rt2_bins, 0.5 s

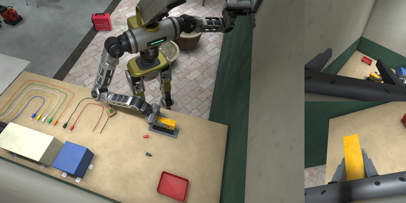R 444 -112 116, 52 56 -64, 73 -69 -1, 36. L 331 314 537, 89 -41 -22, -40 -91 9, 110. Base. Camera 813 -348 1053, -48 21 -85, 43 90 -2

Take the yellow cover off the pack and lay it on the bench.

0 179 124 156 128 128 128 255 128 128 128 128 128 128 0 128 128 128
